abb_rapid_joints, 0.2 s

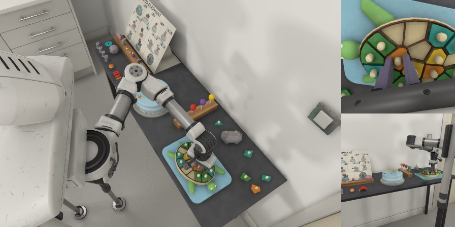R joints -71 95 103 127 94 76 79, 613 53 836, 0 -1 -100, -70 71 -1, 19. Torso joints 642. Base. Camera 424 -318 1828, 9 56 -83, 99 -16 0
MoveAbsJ [-70.6,95.0,103.3,127.3,93.8,76.0,78.9], vmax, fine, tool0;
g_MoveTo 19.5;
Set_torso [642.4];
Set_base [0.0,0.0,0.0];

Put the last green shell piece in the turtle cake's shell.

MoveAbsJ [-70.0,96.3,100.8,126.7,91.1,77.2,77.8], vmax, fine, tool0;
Set_base [0.0,0.1,0.0];
